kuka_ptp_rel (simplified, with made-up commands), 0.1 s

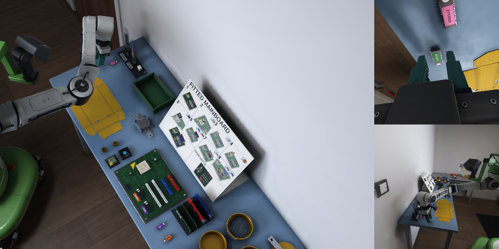R joints -41 73 -75 69 83 -102 71, 529 572 832, -21 -16 -97, 61 -79 0, 31. Torso joints 338. Base. Camera 1105 -543 2425, -5 48 -88, 98 21 6

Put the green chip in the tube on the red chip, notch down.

PTP_REL {A1 -0.38, A2 -0.22, A3 -0.12, A4 -0.94, A5 -0.23, A6 0.28, A7 -0.82}
GRIP(11.0)
